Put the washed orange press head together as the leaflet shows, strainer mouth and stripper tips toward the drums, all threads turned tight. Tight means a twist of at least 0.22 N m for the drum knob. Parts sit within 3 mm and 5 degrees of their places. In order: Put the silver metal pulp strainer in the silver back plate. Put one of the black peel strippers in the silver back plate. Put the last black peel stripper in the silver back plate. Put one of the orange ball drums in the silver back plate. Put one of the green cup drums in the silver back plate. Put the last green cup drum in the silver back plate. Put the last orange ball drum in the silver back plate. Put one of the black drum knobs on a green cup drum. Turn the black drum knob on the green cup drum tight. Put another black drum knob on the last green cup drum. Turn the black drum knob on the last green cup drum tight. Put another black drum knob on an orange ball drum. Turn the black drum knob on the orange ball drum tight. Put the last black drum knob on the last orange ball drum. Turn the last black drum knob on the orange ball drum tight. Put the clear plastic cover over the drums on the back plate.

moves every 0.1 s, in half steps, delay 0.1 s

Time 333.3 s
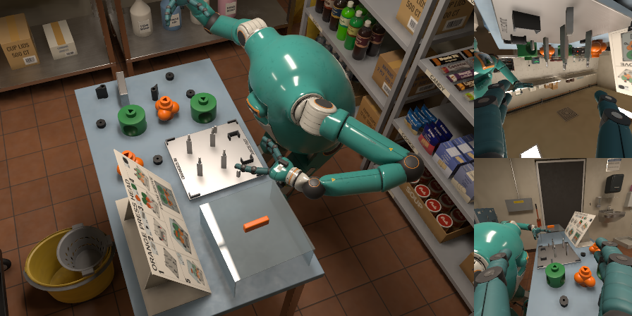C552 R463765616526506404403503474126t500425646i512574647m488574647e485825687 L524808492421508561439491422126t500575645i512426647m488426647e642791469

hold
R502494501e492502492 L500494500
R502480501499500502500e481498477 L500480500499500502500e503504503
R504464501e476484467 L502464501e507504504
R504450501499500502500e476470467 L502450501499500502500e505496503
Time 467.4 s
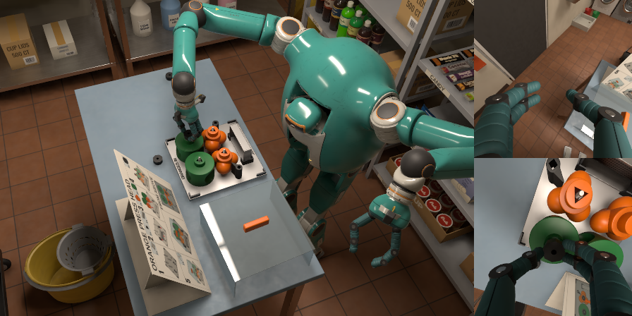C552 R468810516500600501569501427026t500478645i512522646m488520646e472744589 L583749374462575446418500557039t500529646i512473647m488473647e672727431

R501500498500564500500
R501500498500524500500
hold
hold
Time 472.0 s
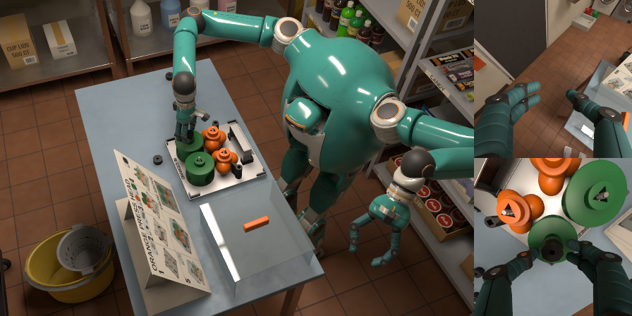C552 R468809516500600500460500408041t500470646i512528646m488528647e471751590 L583749373462575446418500557039t500529646i512473647m488473647e672727431

R500500500500502500500t500505500i500495500m500494500
R500500500500504500500
R500500500500506500500t500505500m500494500
R500500500500506500500t500501500i500495500m500495500
R500500500500506500500i500496500m500496500
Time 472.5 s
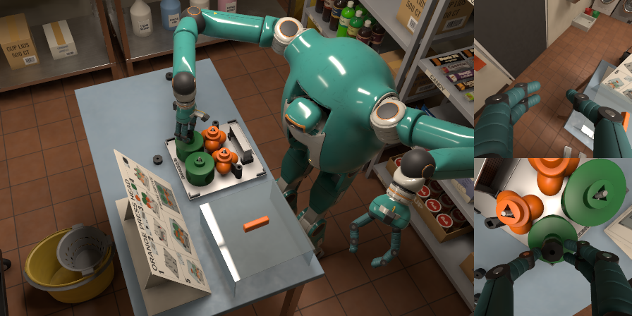C552 R468809516500600500457500410032t500474646i512524646m488523647e471751590 L583749373462575446418500557039t500529646i512473647m488473647e672727431

R500500500500508500500t500502499i500501500m500499499
R500500500500518500500t500506499i500499500m500497499
R502500501500536500500t500509498i500496499m500495498
R502500499502566501500t500507498i500497499m500496499
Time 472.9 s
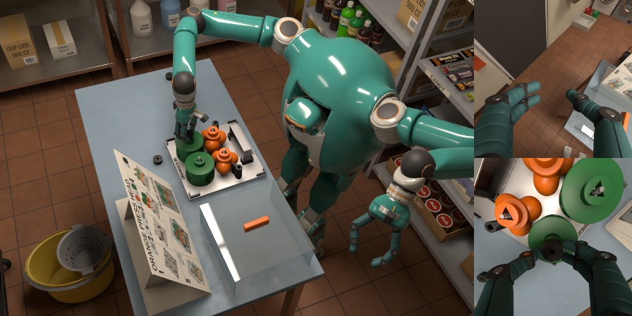C552 R468809516500600500450501413030t500475646i512522646m488520646e471750590 L583749373462575446418500557039t500529646i512473647m488473647e672727431

R501500496502594501500t500507498i500496499m500495499
R501500496501606502500t500508497i500495498m500494498
R501500496499608502500t500510497m500493498e500490500
R501500496499608502500t500511496i500494498
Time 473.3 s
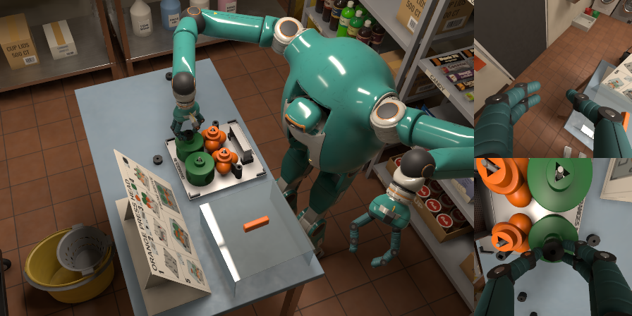C552 R468810516501600501409501459027t500476645i512521646m488519646e471750590 L583749374462575446418500557039t500529646i512473647m488473647e672727431

R499498496501610502500t500512496i500493498m500492497
R499498496501610502500i500492498m500491497
R499500496499608502500
R499500496499610504500
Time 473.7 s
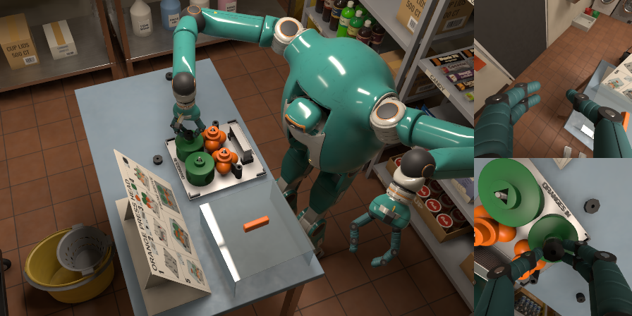C552 R468810516501600501407500538026t500477645i512521646m488519646e471749590 L583749374462575446418500557039t500529646i512473647m488473647e672727431

R497498495501610502500e501490496
R497498495501608502500
R497500497501608502500
R497500497501610502500
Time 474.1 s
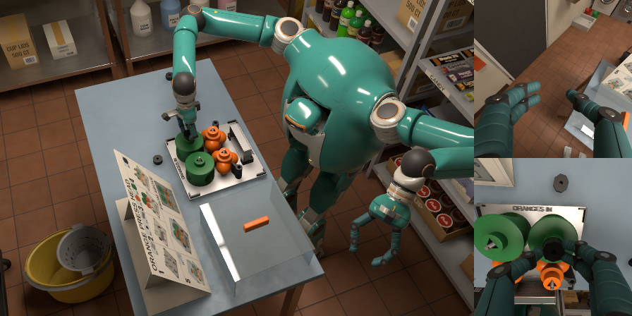C552 R468810516501600501464499593026t500477645i512522646m488520646e472748589 L583749374462575446418500557039t500529646i512473647m488473647e672727431

R496500499501610502500
R496500499501610504500e502490501
R496500499501610504500
R496500499501610502500
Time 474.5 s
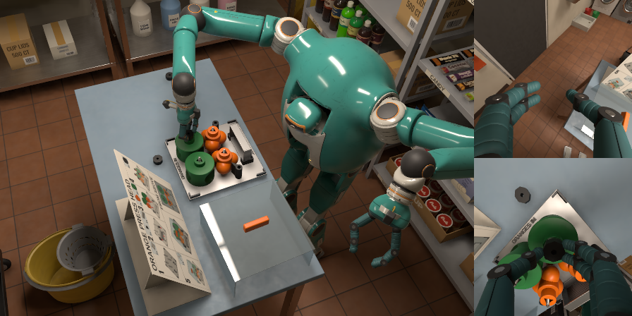C552 R468810515501600501543499590026t500478645i512522646m488520646e472747589 L583749373462575446418500557039t500529646i512473647m488473647e672727431

R496500501499608502500
R498500501499608502500
R498500501501610502500e501488498
R498500501501610502500
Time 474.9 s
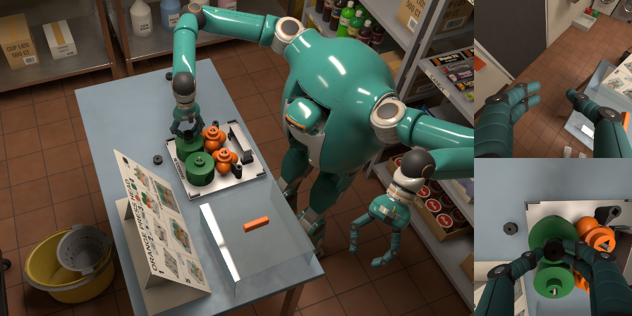C552 R468810516500600500595499531026t500478645i512522646m488520646e472746590 L583749373462575446418500557039t500529646i512473647m488473647e672727431

R499500502501608502500
R500500500502608501500
R500500500502610501500t500508498i500493498
R500500500501610502500
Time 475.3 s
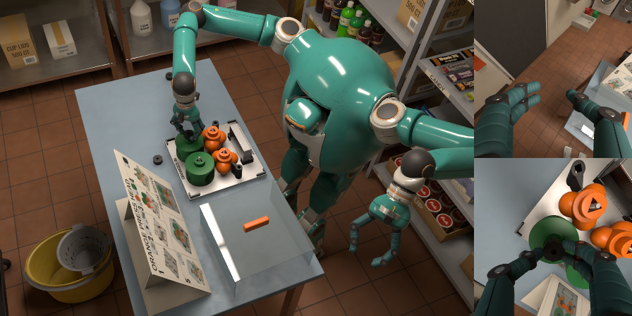C552 R468810516501600501588500453026t500478645i512522646m488520646e472744589 L583749373462575446418500557039t500529646i512473647m488473647e672727431

R502500501501602502500m500492498
R500500500499564502500t500510497i500493498e502490501
R500500500500524500500
hold
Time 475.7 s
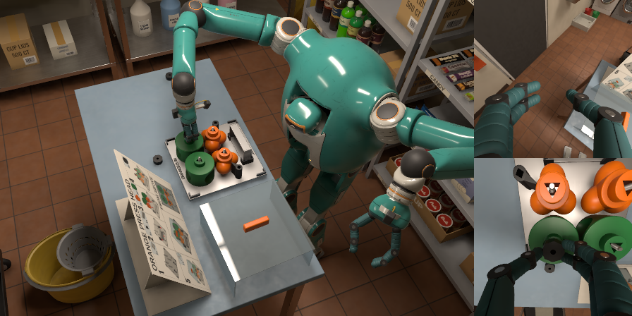C552 R468810516500600501539501408026t500477645i512521646m488519646e472743589 L583749373462575446418500557039t500529646i512473647m488473647e672727431

hold
R500500500500502500500t500508497i500495498m500494498
Rt500503499i500498499m500498499
Rt500499500i500501500m500501500
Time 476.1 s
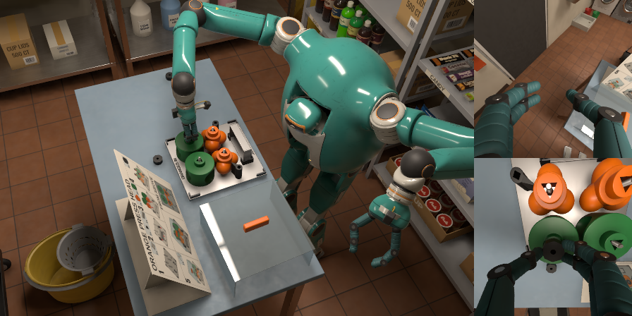C552 R468810516501600501536501407027t500477645i512521646m488519646e472743589 L583749373462575446418500557039t500529646i512473647m488473647e672727431

R500500500500496500500t500498500i500502500m500502500
R500500500500488500500t500497500i500503500m500503500
R500500500500474500500t500496500i500504500m500504500
R500500500500440500500t500496500i500505500m500507500
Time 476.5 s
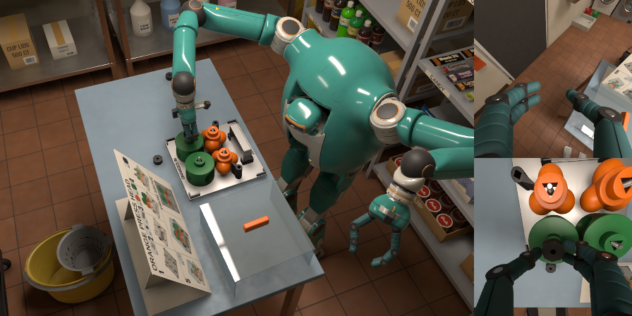C552 R468810516501600501540500408031t500474645i512523646m488521646e472743589 L583749373462575446418500557039t500529646i512473647m488473647e672727431

R500500500499408498500
R501500498499392498500
R499500498499388498500
R500500500501388498500
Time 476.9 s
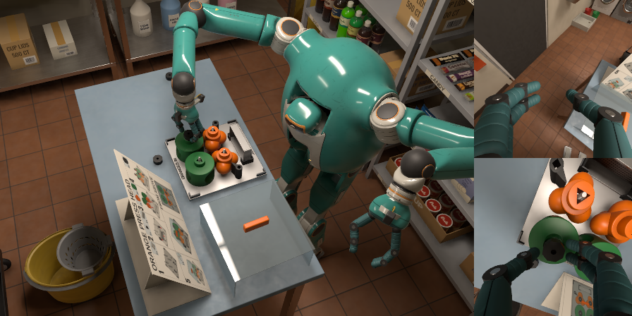C552 R468810516501600500585500447040t500470645i512528646m488528646e472744589 L583749373462575446418500557039t500529646i512473647m488473647e672727431

R500500500501390498500e500500500
R501500498499390498500
R501500498499388498500
R500500500499388498500
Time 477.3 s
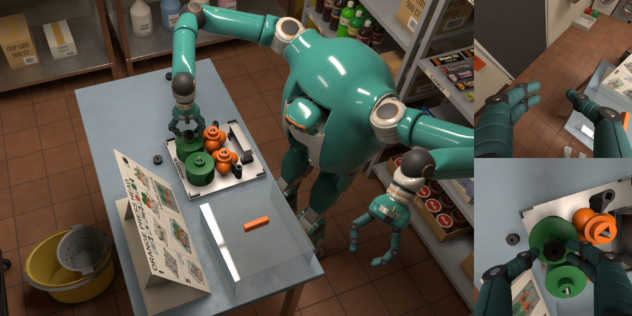C552 R468810516501600501596499526041t500470645i512528646m488528646e472745589 L583749373462575446418500557039t500529646i512473647m488473647e672727431

R500500500498388499500
R500500500498388499500
R500500500499388498500e500500500
R502500499499388498500
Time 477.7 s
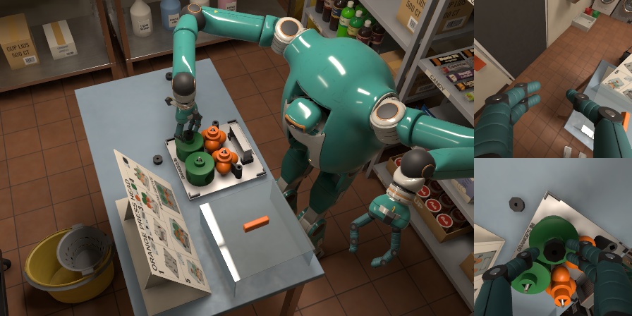C552 R468810515500600501545499589041t500470645i512528646m488528646e472747589 L583749373462575446418500557039t500529646i512473647m488473647e672727431

R500500500499390498500
R500500500501388498500
R500500500499388498500
R502500501499390498500
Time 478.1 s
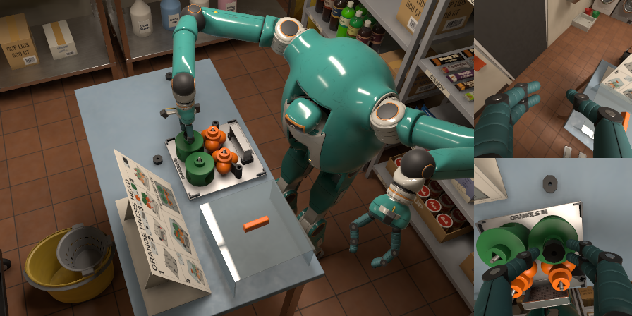C552 R468810515501600501464499593041t500470645i512528646m488528646e471748589 L583749373462575446418500557039t500529646i512473647m488473647e672727431

R502500501498390499500e499500502
R502500501498388499500
R499500502499388498500
R499500502501388498500
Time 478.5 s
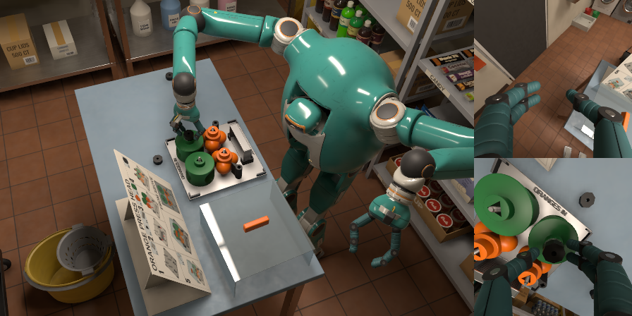C552 R468810515500600500407500537041t500470645i512528646m488528646e471749590 L583749373462575446418500557039t500529646i512473647m488473647e672727431

R499500502501388498500
R500500500499388498500
R500500500499388498500e502498501
R500500500499388498500
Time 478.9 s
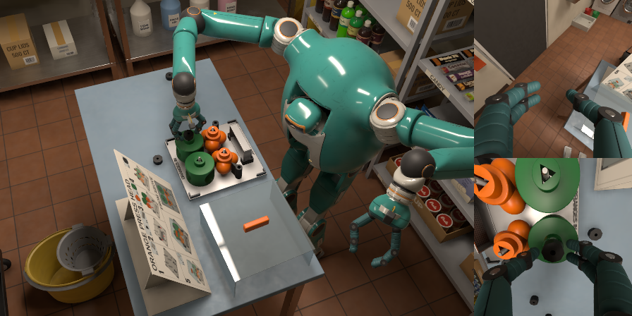C552 R468810516501600501410501456041t500470645i512528646m488528646e471751590 L583749373462575446418500557039t500529646i512473647m488473647e672727431

R498498499499396498500
R500504500500434500500
R500502500500476500500
hold
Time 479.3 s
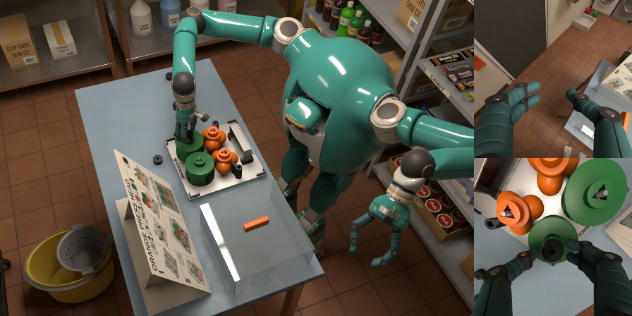C552 R468810516500600501460501409041t500470645i512528646m488528646e471751590 L583749373462575446418500557039t500529646i512473647m488473647e672727431

hold
R500500500500504500500t500504500i500497500m500497500
R500500500500506500500t500512500i500489500m500489500
R500500500500506500500m500489500
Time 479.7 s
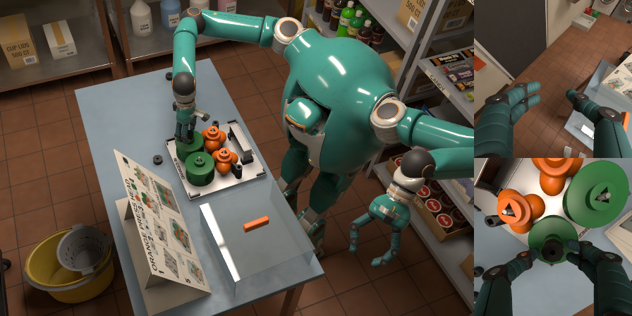C552 R468810516501600501460501408040t500471645i512528646m488528646e471751590 L583749373462575446418500557039t500529646i512473647m488473647e672727431

R500500500500506500500t500502499i500499500m500499500
R499500498500506500500t500510496i500496498m500497498
R499500498500508500500t500521490i500487494m500488494
R501498498499518502500t500528487i500482493m500482493
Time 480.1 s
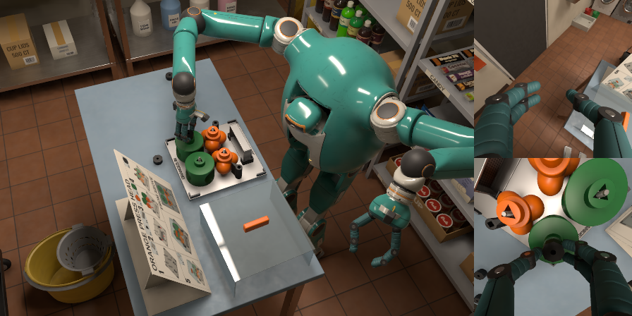C552 R468810516501600501456501410029t500476645i512522646m488522646e471751590 L583749374462575446418500557039t500529646i512473647m488473647e672727431

R501498498499536502500t500526488m500484494
R501498496499566502500t500528488i500480493m500482494
R501498496499596502500
R499498496499608502500e501490498
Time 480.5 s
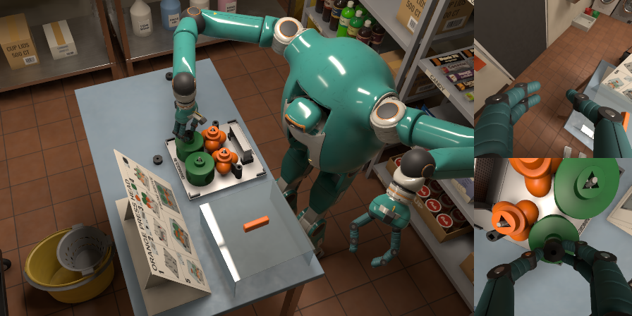C552 R468810516500600501433501426025t500478644i512521645m488519645e471751590 L583749374462575446418500557039t500529646i512473647m488473647e672727431

R499498496501612502500m500482493
R499498496501612502500
R499498496499612502500
R497498495499612502500
